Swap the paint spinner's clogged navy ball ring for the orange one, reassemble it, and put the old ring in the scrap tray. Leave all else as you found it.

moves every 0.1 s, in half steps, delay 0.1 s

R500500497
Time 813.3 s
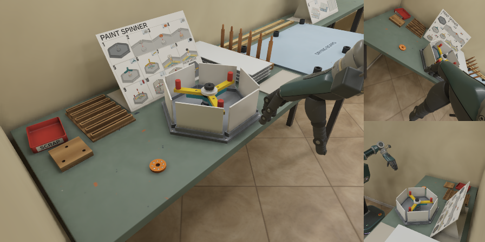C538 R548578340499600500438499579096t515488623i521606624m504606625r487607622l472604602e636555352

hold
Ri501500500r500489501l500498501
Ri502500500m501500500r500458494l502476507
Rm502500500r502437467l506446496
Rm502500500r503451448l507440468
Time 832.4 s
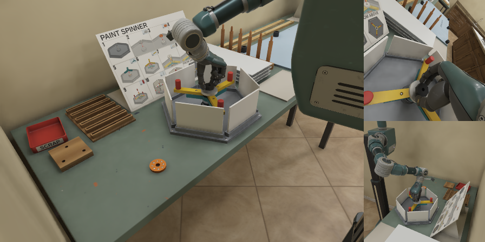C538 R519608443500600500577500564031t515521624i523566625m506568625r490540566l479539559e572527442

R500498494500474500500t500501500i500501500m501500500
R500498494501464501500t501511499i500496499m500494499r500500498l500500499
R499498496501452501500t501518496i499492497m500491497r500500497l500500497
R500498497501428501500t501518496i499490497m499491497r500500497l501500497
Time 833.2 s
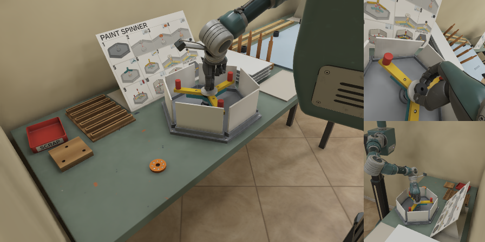C538 R519608443500600500501500600027t520524624i523566625m506565624r490540561l479540555e585522443

R500496497501390501500t498533488i498482494m500486494r500500497l500500498
R501496499500390503500l500501498e593472476
R503496500500394503500r500501498l500501498
R503494500500412503500
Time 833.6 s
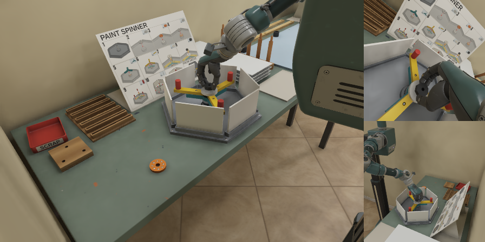C538 R518608442501600500429501571027t514524624i524565625m506566625r491540558l479540553e604518440

R503494500501434501500
R501496501501444501500r499501499l500501499
R501496501500448503500
R501494504500452503500
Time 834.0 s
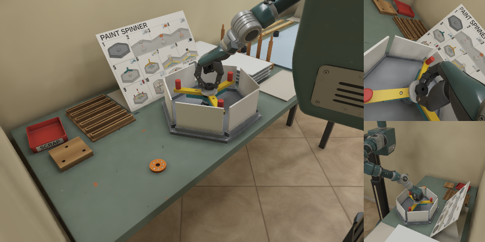C538 R519608442501600500404501528027t514524624i524565625m506566625r490541557l478541551e611515437

R501494504501458501500r500501499
R500494506501460501500
R498496504500462500500
R498496504500460500500
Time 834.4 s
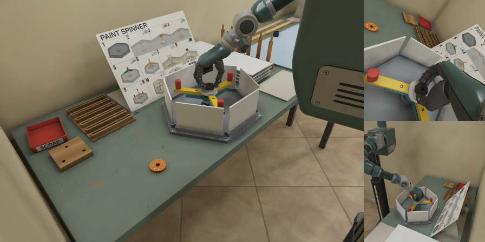C538 R519608442500600500400500497027t516525624i524566625m506566625r490542556l478542551e610514437

R500496506500452500500e490516501
R498496504500442500500
R498494504500436500500e476524506
R498496504500424500500
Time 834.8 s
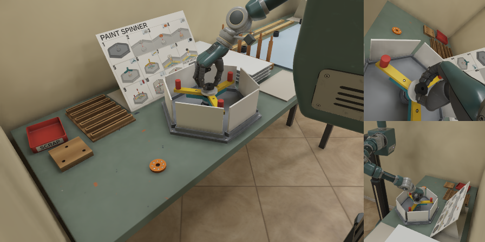C538 R519608442500600500408501461027t516525624i524566625m506567625r490542556l478542551e607516439

R498496504499408501500
R497496503499396501500t499530488i497480493m500484493r500501500
R497496503499390501500
R497496503500390500500e403512514
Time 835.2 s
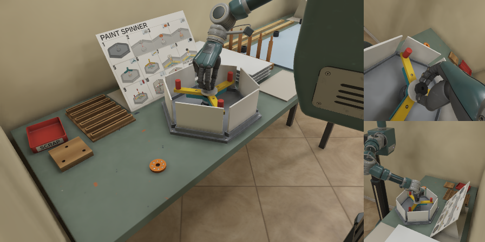C538 R519608442500600500451500413027t516526624i525567626m506568625r490543556l478542551e597520442

R496496501500390500500
R496496501501390499500
R497498500501390499500e412502500
R497498500501390499500
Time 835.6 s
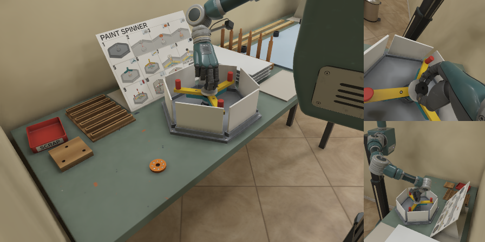C538 R519608442500600500527500404027t514526623i525567626m507569625r490543556l478542551e578523443

R497498500500390500500
R497498497500390500500e448490494
R497498497503390500500t504529489m499481492
R497498497501414499500
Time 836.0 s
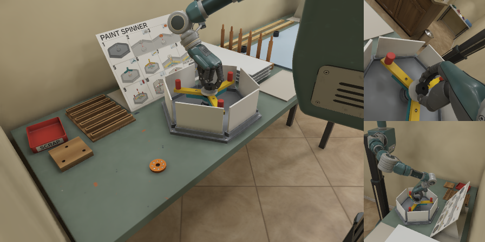C538 R519608443499600499587500451027t512526623i525566625m507569625r490543556l478542551e566522443

R497498497501454499500
Rt506530489
hold
hold
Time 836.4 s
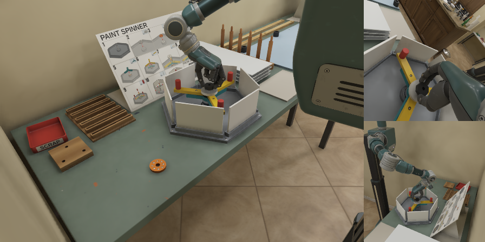C538 R519608443500600500598500479027t512526623i525566625m507569625r490543556l478542551e562520442

R500498497500500500500
Rt507530489
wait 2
R497498497500506500500t505519495i498488497m499489496
R497498497500510500500t501503500i500498500m500498500
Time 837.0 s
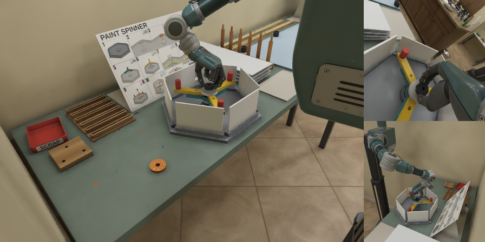C538 R519608443500600500598500480027t512526623i525566625m507568625r490543556l478542551e562520442

R496498496500516500500t500499500i500501500m500501500
R497498497501528499500t500499500i500501500m500501500
R497498497501558499500t500498499i499501499m500501499
R499498496500590500500t500497500i499502500m500501500e527512502
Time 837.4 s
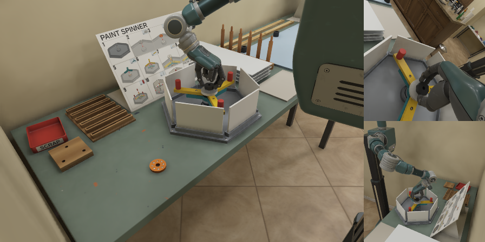C538 R519607443500600500594500466031t512524624i525568626m507572626r490543556l478542551e563521442

R500498494499606499500t501494500i499507499m500504499r500499502l500499501
R500498494497610500500t502495501i499507500m499504500r500497504l500499503e548508504
R500496494500610500500t502497501i499505500r500498506l501497504
R502496496500610500500i499501500m499500500r500499505l501499505
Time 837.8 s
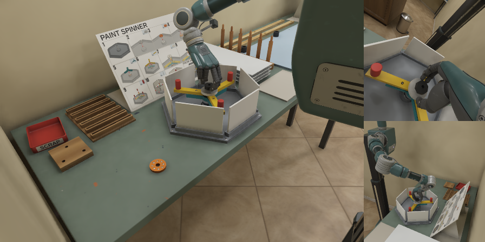C538 R518608443500600500546500411043t513518624i524576625m507577625r490541559l478540553e570523443

R502498496499608501500i500499500m500498500r500500504e579496499
R503498497499608501500t501501500l500500503
R501496499500608500500i500499500r500500502
R502498496499608499500r500500502l500500502
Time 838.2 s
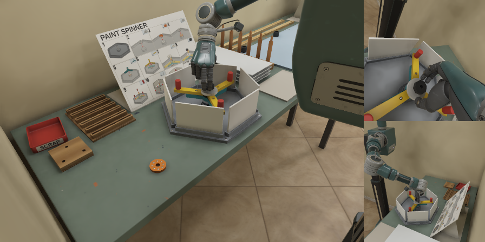C538 R518607443500600500471500404042t514518624i524576625m506575625r490540564l479539558e586522443

R502498496499608501500
R502498496500606500500
R503498494500588500500e554480485
R500498494501568501500
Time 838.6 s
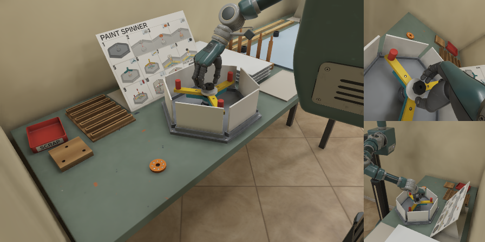C538 R519607443501600500413501451042t515519624i524575625m506575625r490540566l479539559e604519440

R499498496501558501500
R500498494500554500500
R502498493499550501500
R502498493497548500500
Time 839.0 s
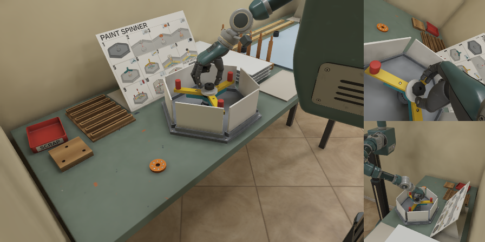C538 R519607443500600500401500490042t515519624i524575625m506575625r490540566l479539559e610516437

R499500493499546499500
R500500494500546500500
R500500494500550500500
R502498496500556500500
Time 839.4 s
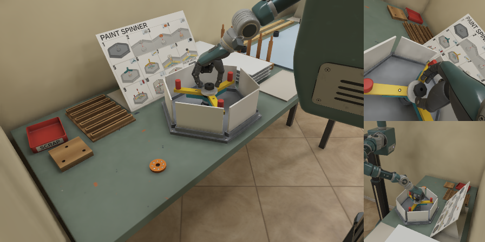C538 R519608443500600500403500522042t515519624i524575625m506575625r490540566l479539559e612516437

R499500496500562500500
R499500499500568500500
R499500499499582499500
R499500499500598497500e441526520
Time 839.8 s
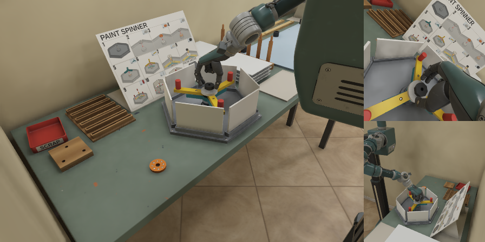C538 R519607443500600500423500563042t515519624i524575625m506575625r490540566l479539559e611519437

R500500497500608497500
R497498497501610499500
R500500497500610497500e408532516
R500500497500610497500
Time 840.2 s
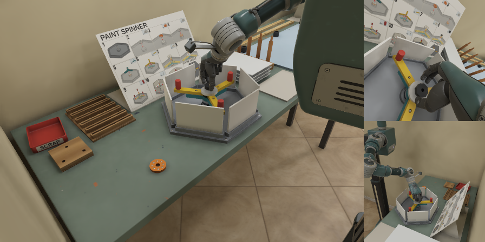C538 R518607443499600500487500599042t515519624i524575625m506575625r490540566l479539559e597525441

R501500499500610497500
R502502496497610497500
R502500496497610497500e435526495
R502500496499602499500
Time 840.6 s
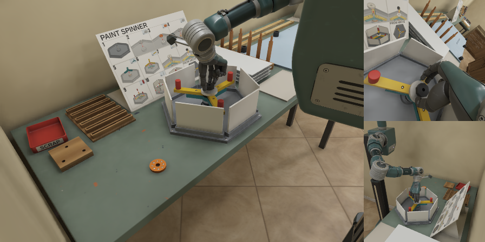C538 R518607443499600500560500580042t515519624i524575625m506575625r490540566l479539559e580532441

R500498497500566497500
R502500496499526499500
R500498497500504500500
hold
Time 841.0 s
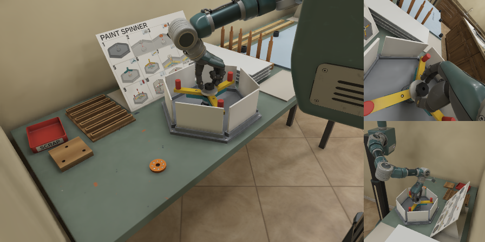C538 R518607443500600500586500551042t515519624i524575625m506575625r490540566l479539559e573536440

R500498497t500503500i500498500m500497500
R500498497500498500500t500505500i500495500m500495500
Rm500495500
R500500497500496500500t500504500i500495500m500495500
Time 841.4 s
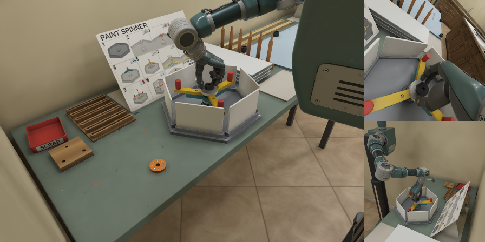C538 R518607443500600500586500551035t515522624i524572625m506572625r490540566l479539559e573536440

R500500497500496500500t500504500i500495500m500501500
R500498497500494500500t500499500i500495500m500501500
R500498497500490500500t500501500i500499500m500498500
R500500497501478501500t501511497i499496498m500493498r500500499l500500499
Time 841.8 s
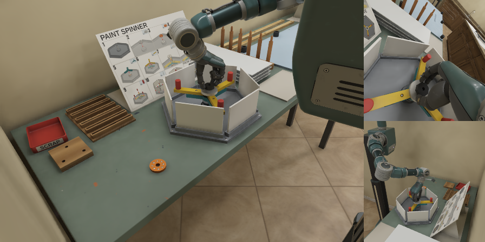C538 R519607443500600500584500554032t515523625i524568626m506572626r490540566l479539559e573535440

R502500496501460501500t502519495i499492498m499490497r500500497l501500497
R502498496501430501500t501515496i499493498
R501498499500402500500t500516496i499492498m500491497r500500497l501501497e554470507
R501496499501388501500t499516496r500500497
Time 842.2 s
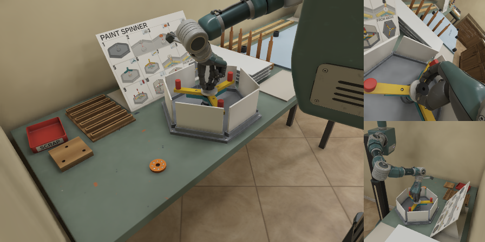C538 R518608443500600500558500581027t517526624i524567625m505569625r490540563l479539557e577534441

R503496497501386501500t498519495m500491497r500500497l500500498
R501496499501386501500t499522493i499492498m500490497r500500497l500500498
R501496499501386501500t499525492i499491497m500489496l500500498e598456487
R503496500500384503500t498524492r500501497l500501498
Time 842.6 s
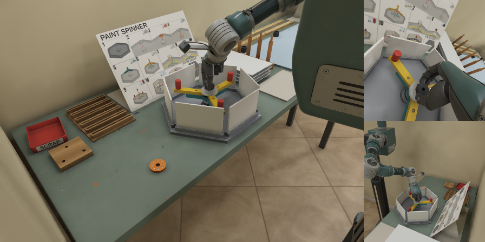C538 R518608442501600500481500598026t517526624i524565625m506568625r490540560l479540554e593527441

R501496501500388503500l500501498
R501494501501402504500
R503494503501416504500r499501499l500501499
R501496504501426501500
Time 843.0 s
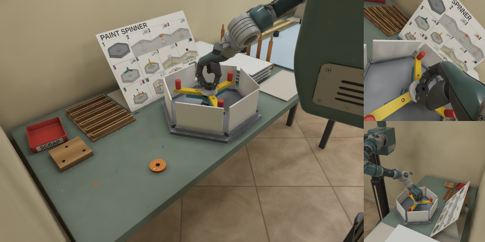C538 R519608442501600500419501559026t517526624i524566624m506568625r490541557l479541552e609519438

R500494506501438501500
R500494506500448503500t496523492r500501499
R498494507500456503500e497486503
R498494507501458501500
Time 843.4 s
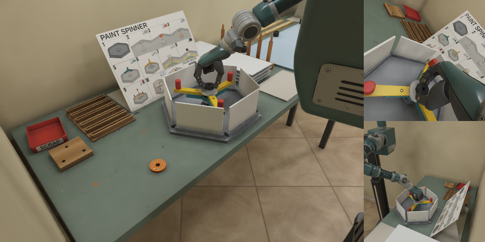C538 R519608442501600499402501519026t517526624i524566624m506569625r490542556l478542551e613517436

R497494508501458501500
R497494508501454501500
R497494508501452501500
R494494508500450503500t494523493
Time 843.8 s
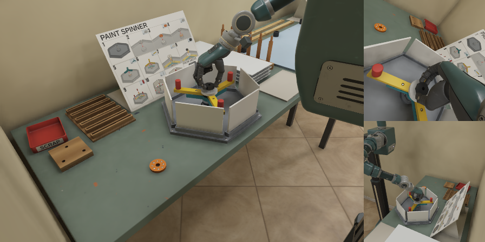C538 R519608442501600500401501486026t518527624i524566624m506569625r490543556l478542551e610516437

R494494508500450503500e483520505
R494494508500442503500e479526506
R493494507501418501500e453526514
R493496507501398501500e424522522
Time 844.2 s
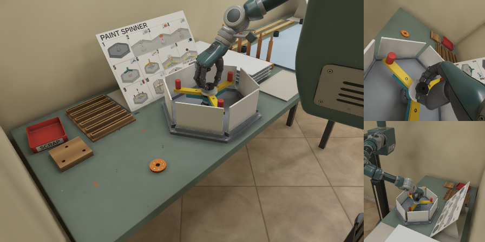C538 R520608442501600500415501448026t517527624i524567625m506570625r490543556l478542551e607519438

R491496505499388501500
R490496504499386501500t494521492m500487495
R491496503499384501500
R490496501500384500500e399512507
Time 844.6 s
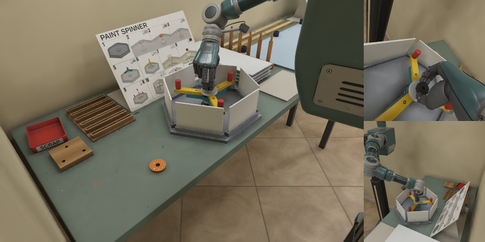C538 R520608442500600500477500403026t516528624i524567625m507570625r490543556l478542551e591523442

R490496498500384500500e404504503
R492496497501384501500e412500500
R493496496501386501500e426494498
R493496496500386500500e441488496
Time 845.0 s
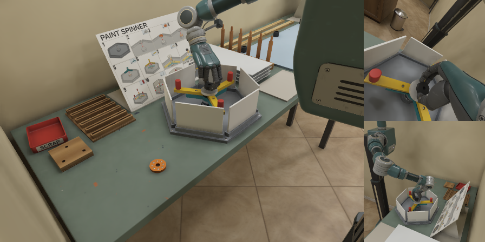C538 R520608443499600500556500417026t514528623i524567625m507571625r490543556l478542551e573525443

R495496494501384499500e452488496
R496496493501400499500e468488498
R496496493500444500500e484494498
R497496491500482500500e492496500
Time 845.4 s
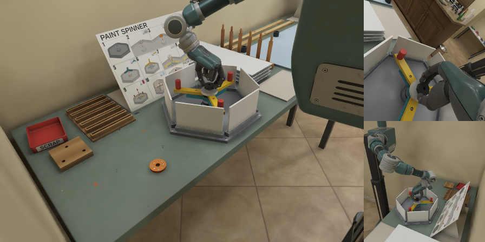C538 R519607443500600500597500476026t513528623i524566624m507571625r490543556l478542551e564522442

Rt499521493i498491498m499485495e494498500
hold
hold
R502498496500500500500
hold
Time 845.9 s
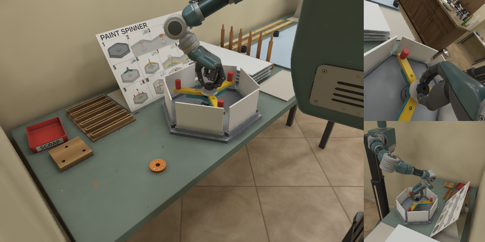C538 R519607443500600500598500479026t513527623i524566625m506571625r490543556l478542551e563521442

hold
Rt501522493
R500498497500500500500
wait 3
R500498494500504500500t501518495i499493498m500488496
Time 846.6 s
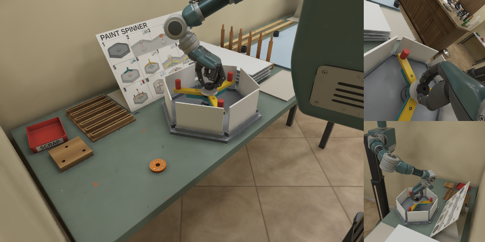C538 R519607444500600500598500479026t513527624i524566625m506570625r490543556l478542551e563522442

R497498491500508500500t500507499i500497500m500495499
R497498491500514500500t500499500i500501500m500501500
R499498493500526500500
R499498493500558500500t499499500i499502500m500501500
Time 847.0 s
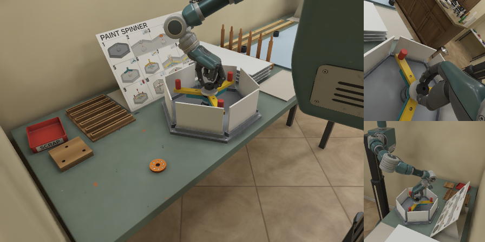C538 R519607443501600500596499472030t514525624i524567625m506572626r490543556l478542551e563522442

R500498494500588500500t499498500i499502500m500502500
R500498497500606500500t500494500i499505500m500505500r500500501l500500501e534508504
R500498497500608500500t501495500i500505500m500504500r500500503l501498503
R499496499500608500500t502496500i500505500m500501500r500499503l500499503
